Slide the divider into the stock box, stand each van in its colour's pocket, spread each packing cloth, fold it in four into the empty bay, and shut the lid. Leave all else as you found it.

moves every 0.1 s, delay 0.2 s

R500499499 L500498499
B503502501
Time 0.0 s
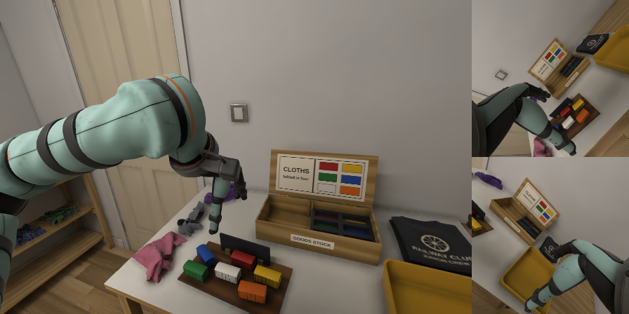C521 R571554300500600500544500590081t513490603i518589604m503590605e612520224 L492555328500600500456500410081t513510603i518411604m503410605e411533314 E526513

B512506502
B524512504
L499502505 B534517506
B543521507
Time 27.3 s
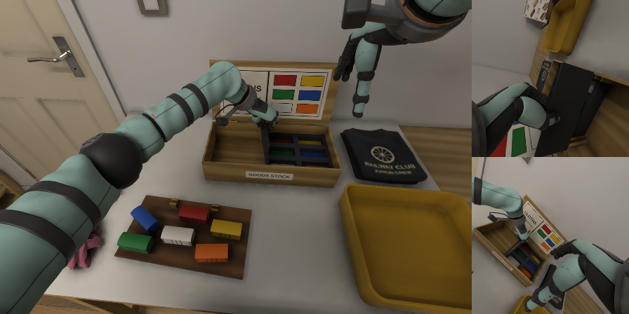C547 R540545324500600500508500600081t513490603i518589604m503590605e605510268 L518604376510592539402502520000t513467604i518454605m504455605e448566308 E505538

Lt500488495i499507497
Lt500489496
Li499506498m500506497
Lt500489496
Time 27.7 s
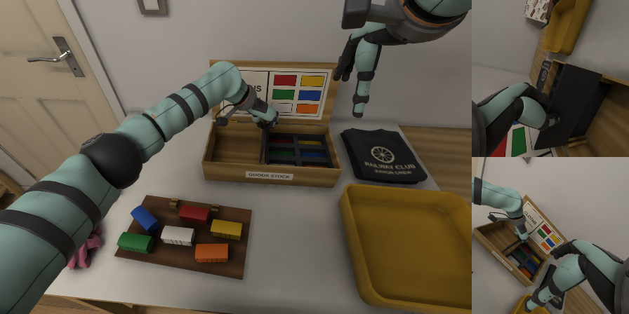C547 R540545324500600500508500600081t513490603i518589604m503590605e605510268 L518604376510592539402502520000t512467604i518455605m504455605e448566308 E505538

hold
Lt500490497
hold
hold
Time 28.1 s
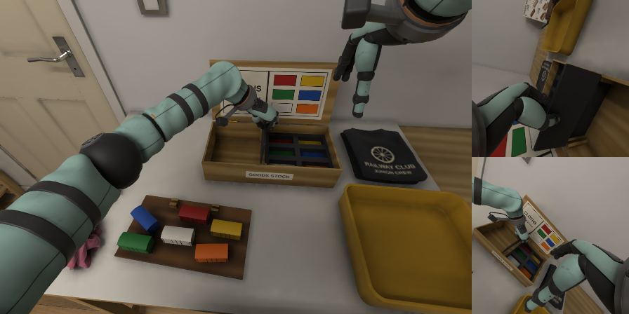C547 R540545324500600500508500600081t513490603i518589604m503590605e605510268 L518604376510592539402502520000t512468604i518454605m504455605e448566308 E505538

Lm500505498
hold
hold
hold
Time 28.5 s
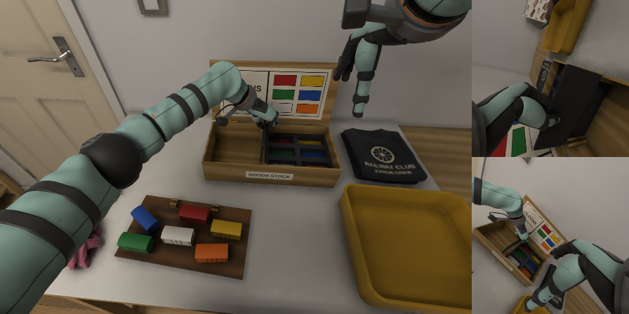C547 R540545324500600500508500600081t513490603i518589604m503590605e605510268 L518604376510592539402502520001t512468604i518455605m504455606e448566308 E505538

hold
hold
hold
hold
Lt501490496
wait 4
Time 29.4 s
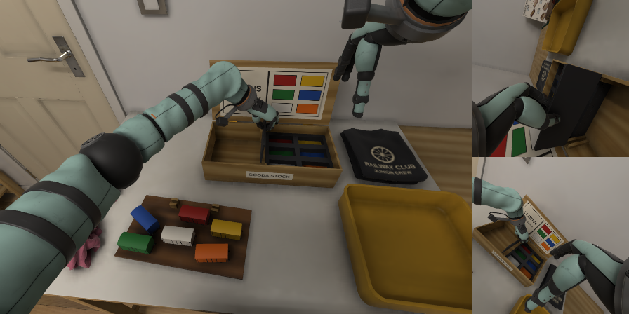C547 R540545324500600500508500600081t513490603i518589604m503590605e605510268 L518604376510592539402502520000t513468604i518455605m504455606e448566308 E505538

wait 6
L499499499501499498500
L499499500
L499499500501499498500
L500499500501498497500
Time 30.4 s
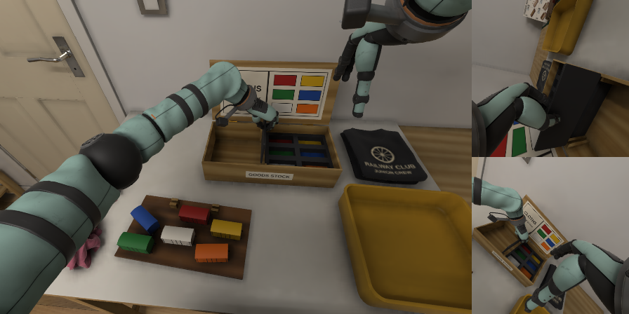C547 R540545324500600500508500600081t513490603i518589604m503590605e605510268 L518604376511591540402503519000t513468604i518455605m504455606e447567307 E505538

L500500499
L499501498t502490497
L499502498
L499502499
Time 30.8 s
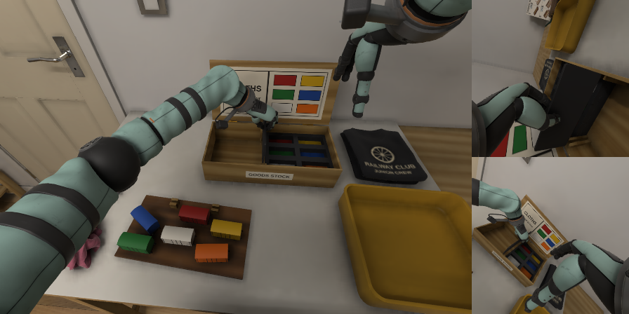C547 R540545324500600500508500600081t513490603i518589604m503590605e606510268 L519605376512591541402506517000t513468604i518455605m504455606e446568307 E505538

L499502499
L499502498
L499503498
L499498498
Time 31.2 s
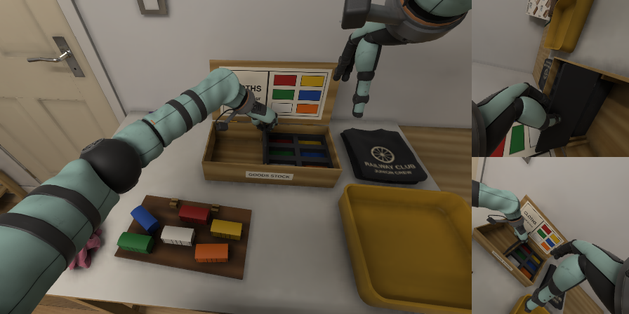C547 R540545324500600500508500600081t513490603i518589604m503590605e605510268 L518606377513590541402506517001t513468604i518455605m504455606e447569307 E505538

hold
hold
hold
L499498498
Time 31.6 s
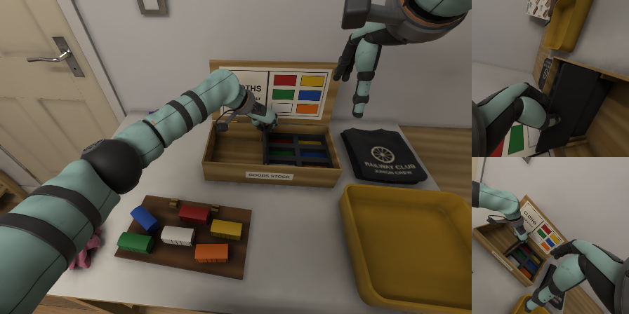C547 R540545324500600500508500600081t513490603i518589604m503590605e605510268 L519607377513591541402506517001t513468604i518454605m504455606e447569307 E505538

hold
hold
hold
L499499498
L499500498500501501500
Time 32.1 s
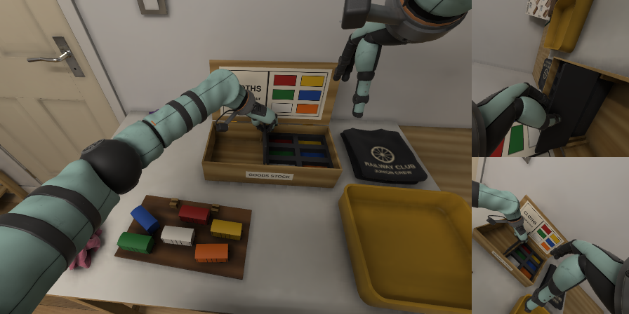C547 R540545324500600500508500600081t513490603i518589604m503590605e605510268 L518607377513591541402506517001t513468604i518454605m504455606e447569307 E505538

L499500498
L499500498501501501500
L499502498
L499504498
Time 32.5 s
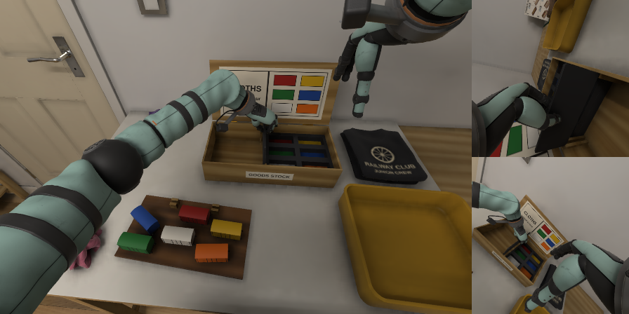C547 R540545324500600500508500600081t513490603i518589604m503590605e605510268 L518607377512591541402505518001t513468604i518454605m504455606e447569307 E505538

L499504498
L499503498
L499503498
L499503498
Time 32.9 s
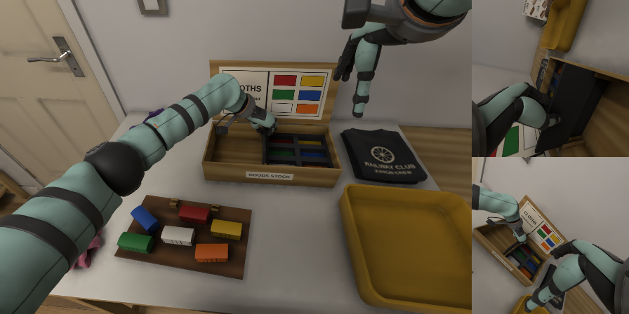C547 R540545324500600500508500600081t513490603i518589604m503590605e606510268 L518610376512590541402504519001t513468604i518454605m504455606e448570307 E505538

L499503498
L499504498
L499504498
L499504498
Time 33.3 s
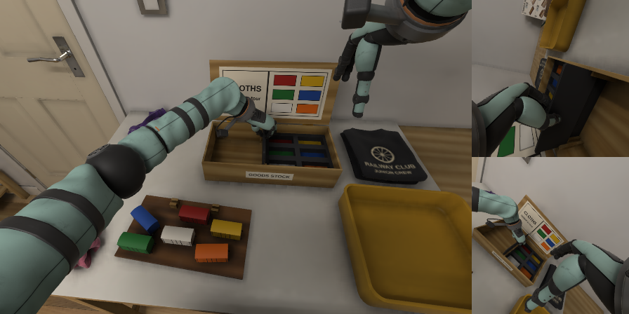C547 R540545324500600500508500600081t513490603i518589604m503590605e605510268 L518612376512590541402504519001t513468604i518454605m504455606e448571306 E505538

L499504498
L499503498
L499503498
L499503498
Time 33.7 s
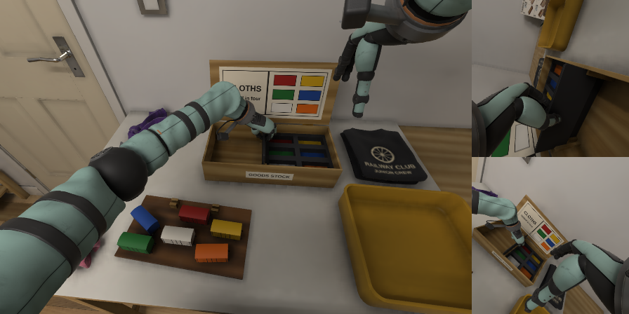C547 R540545324500600500508500600081t513490603i518589604m503590605e605510268 L518615376512590541402504519001t513468604i518454605m504455606e449573306 E505538

L499503498
L499504498
L499504498
L499503498
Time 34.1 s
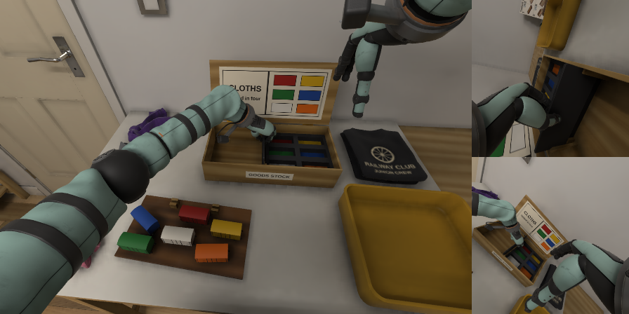C547 R540545324500600500508500600081t513490603i518589604m503590605e605510268 L518618376512590541402504519000t513468604i518454605m504455606e449574305 E505538

L499503499
L499504499
L499504498
L498503498
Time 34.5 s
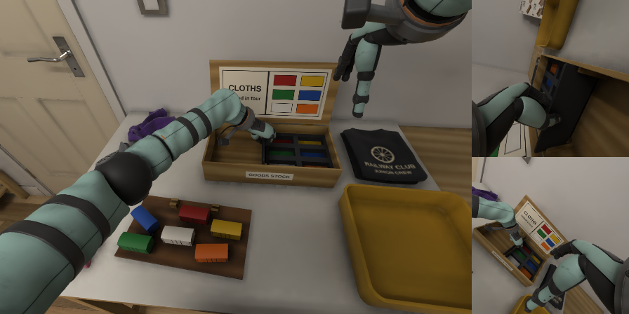C547 R540545324500600500508500600081t513490603i518589604m503590605e605510268 L519620377512590541402504519000t513468604i518454605m504455606e450574305 E505538

L498503498
L499504498
L499504498
L498503498
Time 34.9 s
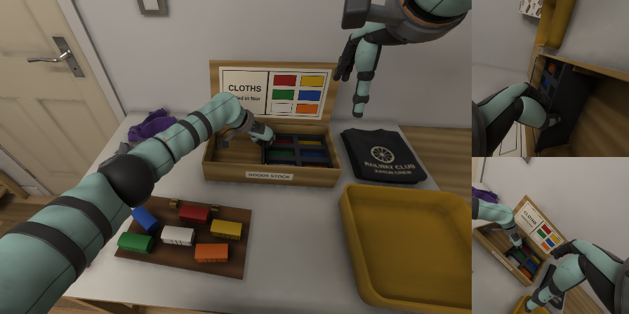C547 R540545324500600500508500600081t513490603i518589604m503590605e605510268 L518623377512590541402504519000t513468604i518454605m504455606e451575305 E505538

L498503498
L499502498
L499501498
L498500498
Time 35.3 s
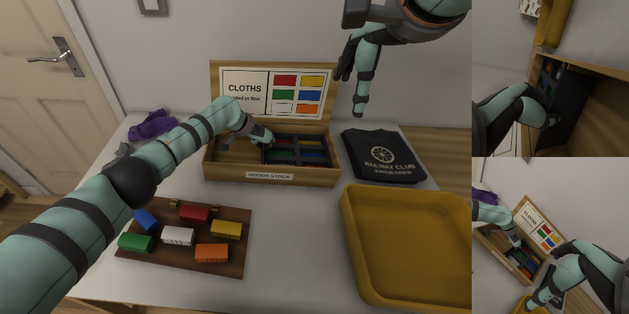C547 R540545324500600500508500600081t513490603i518589604m503590605e605510268 L518625376512590541402504519000t513468604i518454605m504455606e452576304 E505538

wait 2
Lt501493497i500504498m500503498
Lt500498500i500501500m500501500
L499499498t500501500i500499500m500499500
L499499498t500502500i500499500m500499500
Lt500502500i500498500m500498500
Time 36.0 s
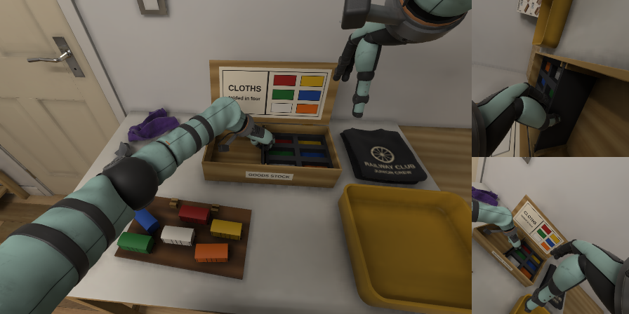C547 R540545324500600500508500600081t513490603i518589604m503590605e605511268 L518625377512590541402504519001t513468604i518454605m504455606e453576304 E505538

Lt500503500i500498500m500497500
Lt500506500i500494500m500492500
Lt500506500i500493500m500492500
Lt500505500
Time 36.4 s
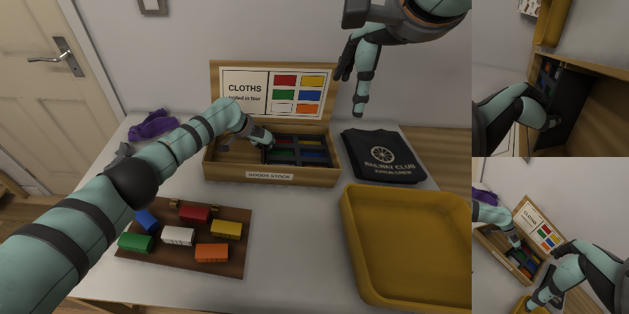C547 R540545324500600500508500600081t513490603i518589604m503590605e605510268 L518625377512590541402504519006t513470604i518452606m504452606e453576304 E505538

hold
hold
Lm500500499
hold
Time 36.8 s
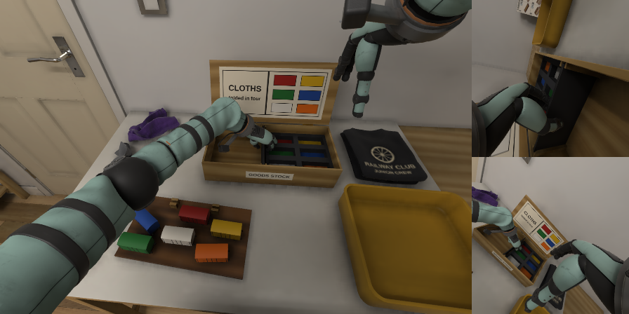C547 R540545324500600500508500600081t513490603i518589604m503590605e605510268 L519625377512590541402504519019t513477604i518445606m504445605e453576304 E505538

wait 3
L499491498t500503500i500497500m500497500
L499481498t500509500i500491500m500491500
L498471498t500514500i500486500m500486500
L497463498t500513500i500488500m500488500
L493459497499498500500
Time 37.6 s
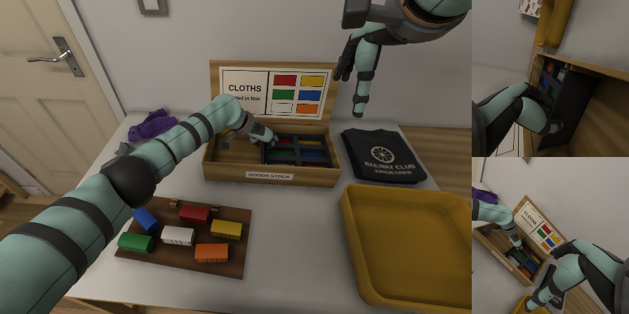C547 R540545324500600500508500600081t513490603i518589604m503590605e605510268 L518620377512590541402504519029t513481605i518439606m504440605e450574305 E505538

L487460496498495500500t500504500e480483506
L476468495496491499500e470487504
L466476495495488498500e462492501
L461483494495486499500
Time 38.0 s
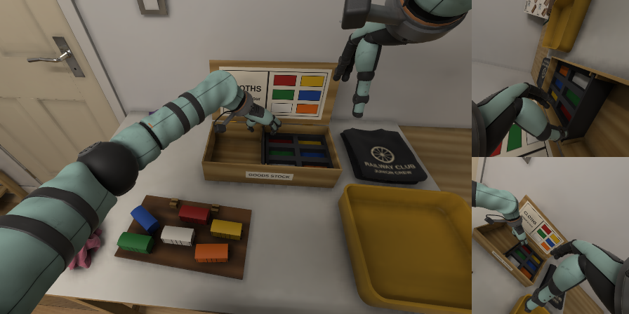C547 R540545324500600500508500600081t513490603i518589604m503590605e605511268 L516606376510591540401504515049t513492605i518430606m504430605e443569307 E505538

L460486494494485499500
L460487494494485499500
L460487493494485499500
L460487493494485499500
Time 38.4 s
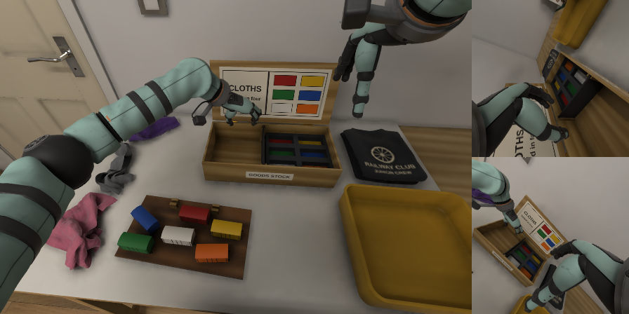C547 R540545324500600500508500600081t513490603i518589604m503590605e606511268 L497597373503594534401507490050t513492605i518430606m504430605e421565305 E505538

L460487494494485499500
L460487494494485499500
L460487494494485499500
L460487494494485499500
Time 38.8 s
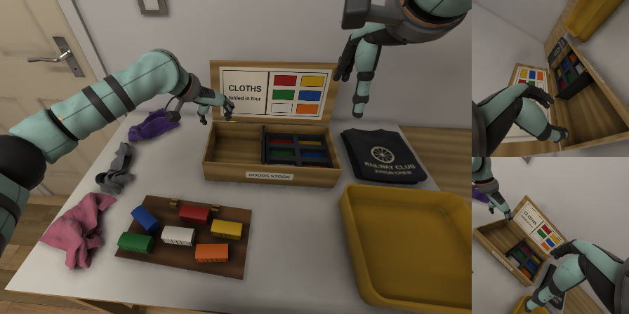C547 R540545324500600500508500600081t513490603i518589604m503590605e606511268 L482592371498596527405507469050t513492605i518430606m504430605e410562302 E505538

L460488494494485499500
L460489494494485499500
L459489494495486499500
L459490493496486499500
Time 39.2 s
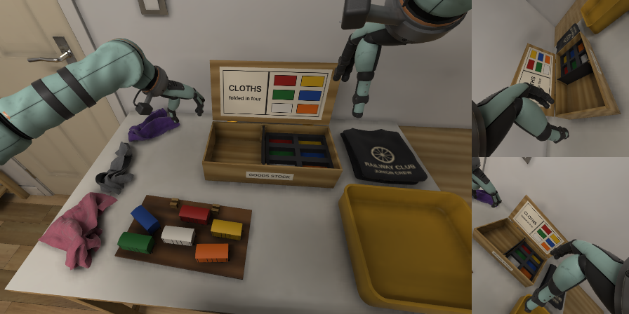C547 R540545324500600500508500600081t513490603i518589604m503590605e606511268 L463587368495598517415505448050t513492605i518430606m504430605e398557296 E505538

L459491493496486499500
L458492493496486499500
L458493493497487499500
L458495492498487499500
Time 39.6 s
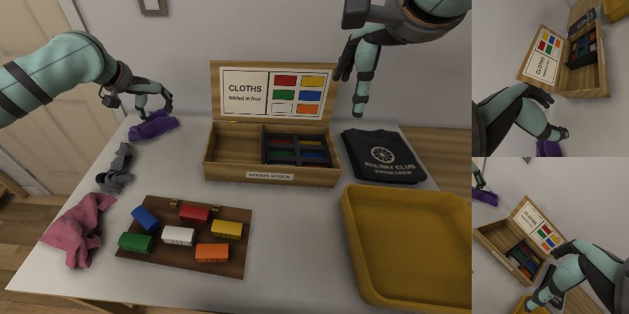C547 R540545324500600500508500600081t513490603i518589604m503590605e606511269 L445584365494599509429502430050t513492605i518430606m504430605e387552288 E505538

L459496492498487499500
L459497492498488499500
L458497492499488499500
L458498492499488499500
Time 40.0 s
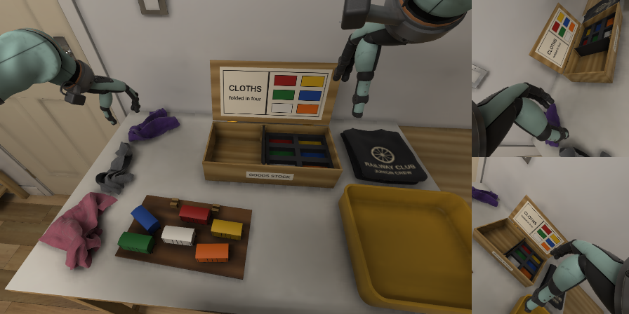C547 R540545324500600500508500600081t513490603i518589604m503590605e606511269 L426582362495600504445501417050t513492605i518430606m504430605e379548278 E505538

L458499492499488499500
L458498492499488499500
L459498492499488499500
L462498493500489499500
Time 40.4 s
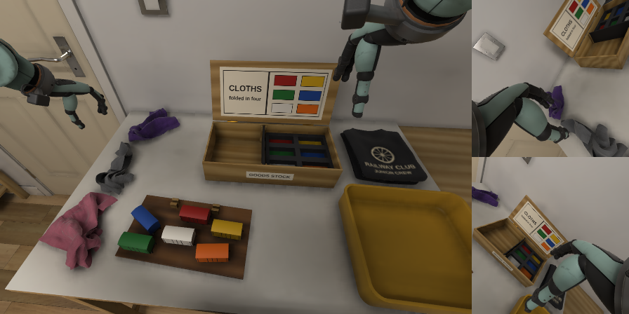C547 R540545324500600500508500600081t513490603i518589604m503590605e606511269 L407582359497600502461500408050t513492605i518430606m504430605e374544268 E505538

L466498493500490499500
L472498494499492499500
L478498495499494500500
L486498496500496500500
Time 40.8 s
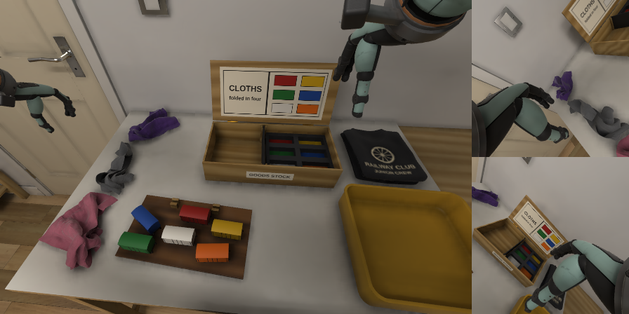C547 R540545324500600500508500600081t513490603i518589604m503590605e606511269 L390582356499600501478500403050t513492605i518430606m504430605e371541261 E505538

L492498497500497500500
L497498498
hold
hold
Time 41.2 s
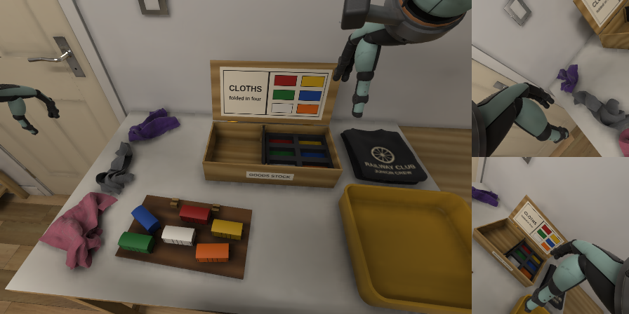C547 R540545324500600500508500600081t513490603i518589604m503590605e606511269 L382582355500600500485500401050t513492605i518430606m504430605e370539259 E505538

hold
hold
L502498499
L503498499
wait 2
R496504496t500502501i500498501m500498500
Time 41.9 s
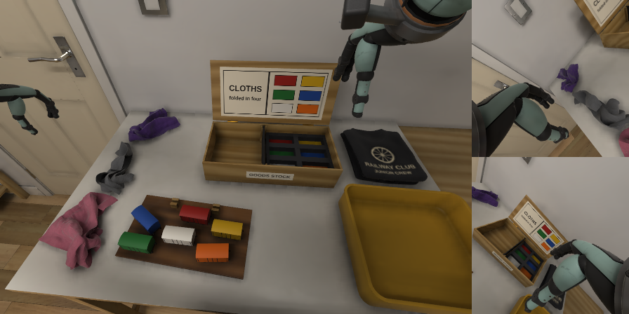C547 R540545324500600500508500600081t513490603i518589604m503590605e606511269 L382582355500600500485500401050t513492605i518430606m504430605e371539259 E505538

R491510494t500507501i500493501m500492500
R484517491500499500500t500511501i500489501m500488500 L501499499
R479522489500498500500t500513500i500488500m500488500
R476526487t500512500i500489500m500488500
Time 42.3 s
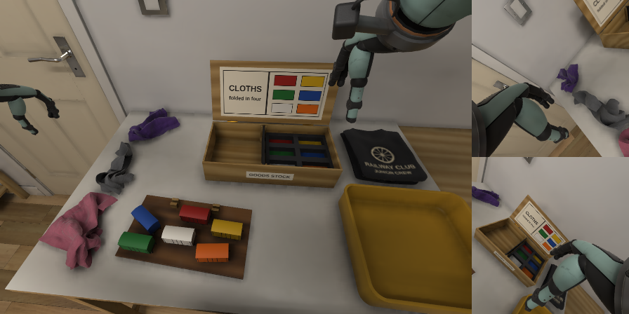C547 R538547323500600500508500600081t513492604i518586605m503587605e605511270 L382582355500600500485500401050t513492605i518430606m504430605e370539259 E505538

R474528486500499500500t500511500i500489500m500488500
R473528486500498501500t500511500m500495500
R474528486500498501500t500503500i500499500
R475528486t500503500i500498500m500499500
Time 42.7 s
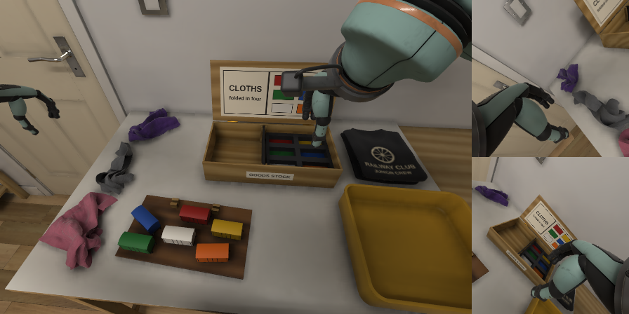C547 R525561317501600500506500600049t513508605i518570606m503570605e597514279 L382582355500600500485500401050t513492605i518430606m504430605e371540259 E505538

R474527487500498500500t501516498i500489499m500493499
R474528487t499500500i500498500m500498500
R474528486t500497500m500499500
R474527486500498501500i500505500
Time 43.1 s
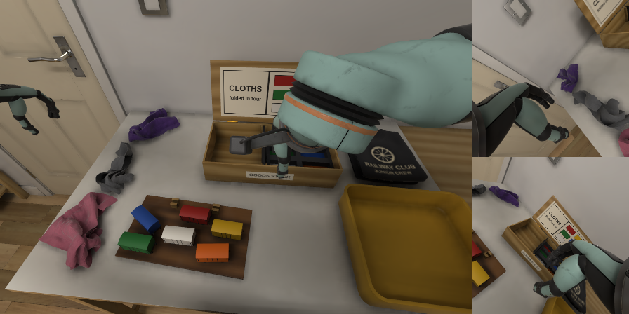C547 R515572312501600500503500600040t513514604i518566605m503568605e588517286 L382582355500600500485500401050t513492605i518430606m504430605e371540259 E505538

R474527486
R475528487500498500500e468520515 Le500503502
R475529487 Le501499502
R476530487500499501500e467515509
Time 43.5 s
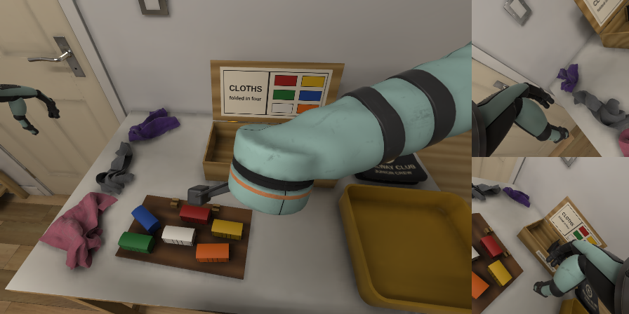C547 R501587306500600500501500600042t513512604i518567605m503567605e570524295 L383582355500600500485500401050t513492605i518430606m504430605e371540259 E505538

R478532487500499501500e465509505
R482533489e465507502
R485534490500499500500e468509501
R488533491e472508500
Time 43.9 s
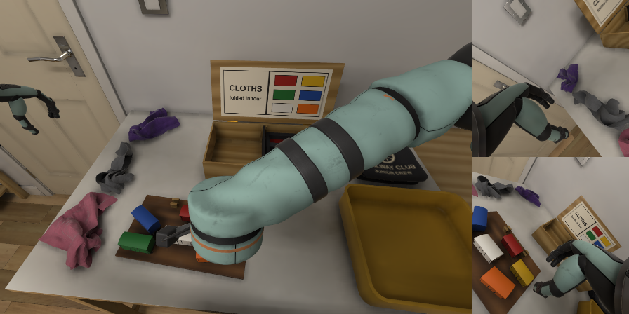C547 R492600301500600500500500600042t513512604i518567605m503567605e558528297 L383582355500600500485500401050t513492605i518430606m504430605e371539259 E505538

R492531492e473508498
R495526494e481510499
R496519495500500501500
R497512496
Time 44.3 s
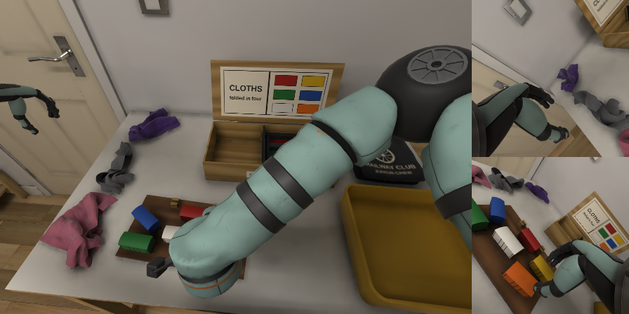C547 R486615298501600500499500600042t513512604i518567605m503567605e545532297 L383582355500600500485500401050t513492605i518430606m504430605e371539259 E505538

R499507498
hold
hold
hold
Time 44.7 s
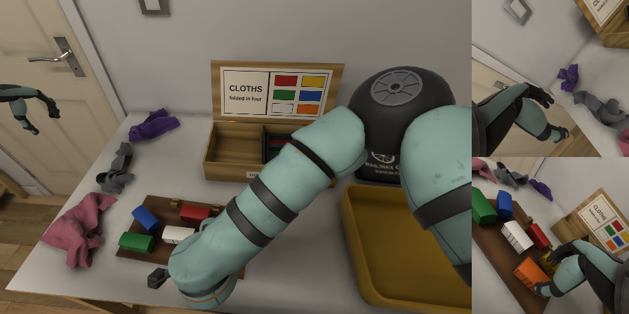C547 R484622297500600500499500600042t513512604i518567605m503567605e541536297 L383582355500600500485500401050t513492605i518430606m504430605e371539259 E505538

hold
hold
R501498498
hold
R501498498
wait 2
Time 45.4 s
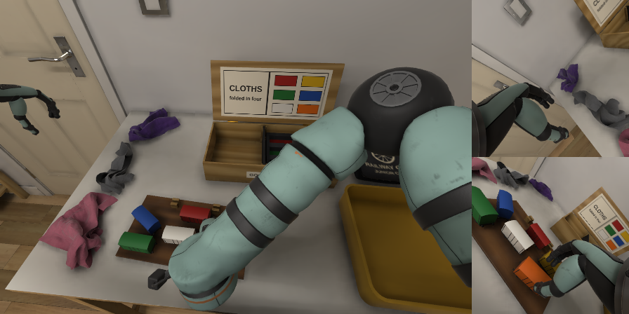C547 R484622296500600500499500600042t513512604i518567605m503567605e541536297 L383582355500600500485500401050t513492605i518430606m504430605e371539259 E505538

R501500499
R501502499
R501505499
R501507500
R501508500
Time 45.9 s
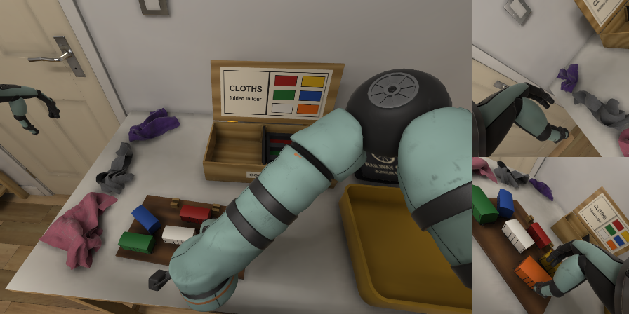C547 R484624296500600500499500600042t513512604i518567605m503567605e540537297 L383582355500600500485500401050t513492605i518430606m504430605e371539259 E505538

R501508499
R501507499
R501507499
R500506499
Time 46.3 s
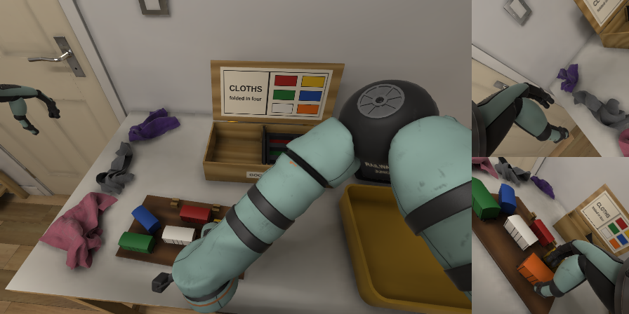C547 R484627296500600500499500600042t513512604i518567605m503567605e540539297 L383582355500600500485500401050t513492605i518430606m504430605e371539259 E505538

R500504500500501500500
R501502500
hold
hold
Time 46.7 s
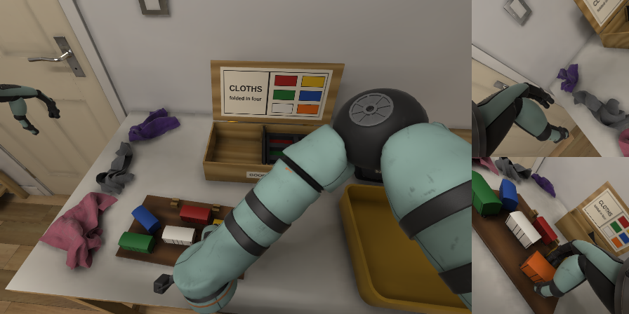C547 R484630297500600500499500600042t513512604i518567605m503567605e539542297 L383582355500600500485500401050t513492605i518430606m504430605e371539259 E505538

R501499499
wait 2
Rt500503500i500497500m500497500
Rt500506500i500495500m500495500
hold
Rt500505500i500495500m500495500
Rt500504500i500495500m500495500
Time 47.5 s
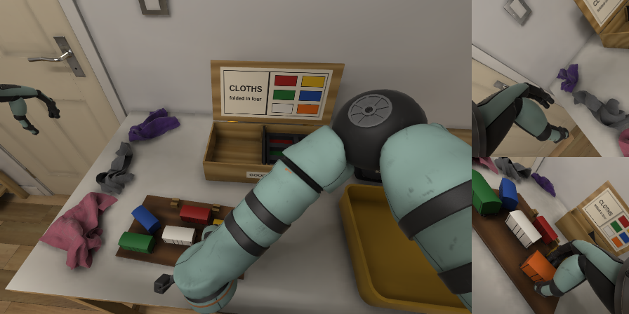C547 R484631297500600500499500600038t513514604i518565605m503565605e539542297 L383582355500600500485500401050t513492605i518430606m504430605e371539259 E505538

Rt500504500i500495500m500495500
Rt500499500i500499500m500499500
Rt500504499i500498499
Rt500509498i500496499m500499499
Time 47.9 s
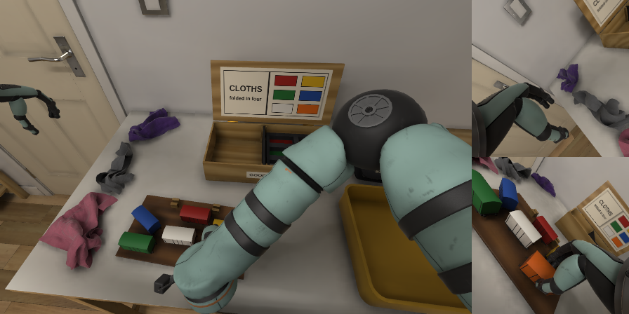C547 R484631297500600500499500600029t513517605i518559605m503559605e539542297 L383582355500600500485500401050t513492605i518430606m504430605e371539259 E505538

Rt501512498i500494499m500497499
hold
Ri500493499m500495499
Rt501510498
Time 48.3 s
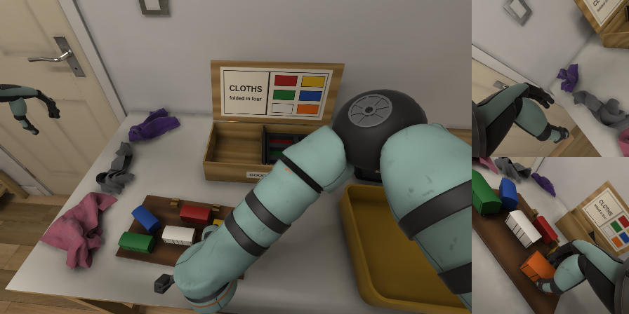C547 R484631297500600500499500600028t513519604i518559605m503560605e539542297 L383582355500600500485500401050t513492605i518430606m504430605e371539259 E505538

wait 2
R501494499
R501488499
R501481499
R501474499
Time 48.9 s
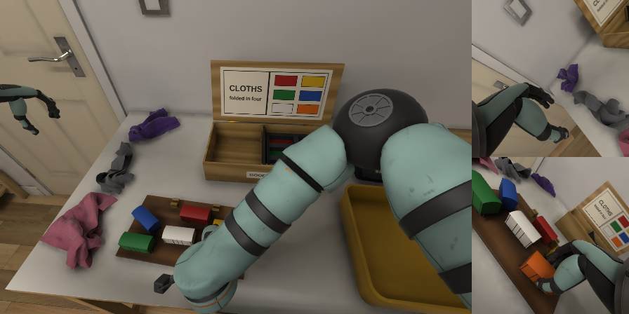C547 R484629297500600500499500600028t513519604i518559605m503559605e539540297 L383582355500600500485500401050t513492605i518430606m504430605e371539259 E505538

R501467499
R502462500e512477498
R507461504
R514463510
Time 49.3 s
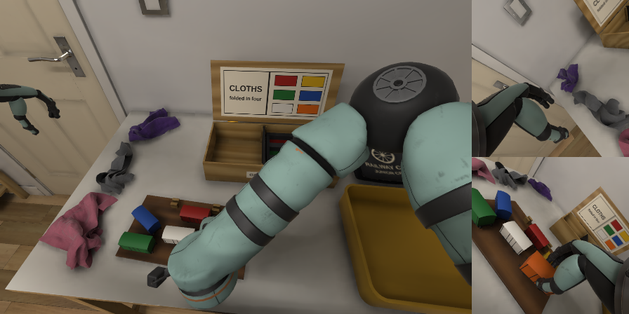C547 R485617297500600500500500600028t513519604i518559605m503559605e543531297 L383582355500600500485500401050t513492605i518430606m504430605e371539259 E505538

R522472517
R529482522500501500500
R532490525
R533496526500502500500
